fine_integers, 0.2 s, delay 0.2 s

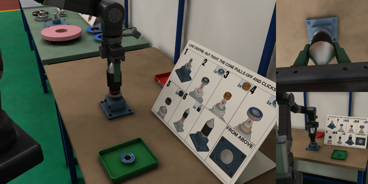R 444 -228 150, 0 0 -100, -39 -92 0, 53. Base. Camera -135 -875 595, 63 58 -51, 68 -74 0
44354,-22813,15023,-30766,6185,-52,5344,0,0,0

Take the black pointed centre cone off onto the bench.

43818,-21026,19672,-30767,6185,-59,4344,16,7,-6
